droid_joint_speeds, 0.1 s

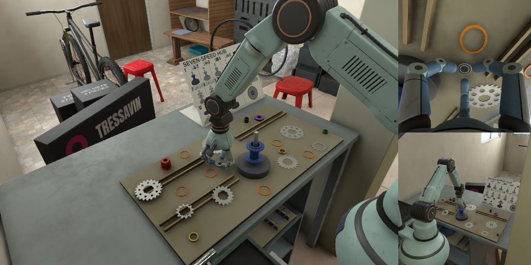R joints -9 48 96 -1 32 13, 521 80 841, 0 0 -100, 100 -6 0, 33, tips 0 -24 133, 21 12 133, -21 12 133. Torso joints 319. Base. Camera -4 570 1490, 65 -50 -58, -63 -77 -4

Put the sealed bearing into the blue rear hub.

[0.01, 0.06, -0.05, 0.00, -0.02, -0.01, 0.77, 0.000, 0.000, 0.000, 0.000, 0.000, 0.000, 0.000, 0.000, 0.000, 0.000, 0.000, 0.000, 0.00]
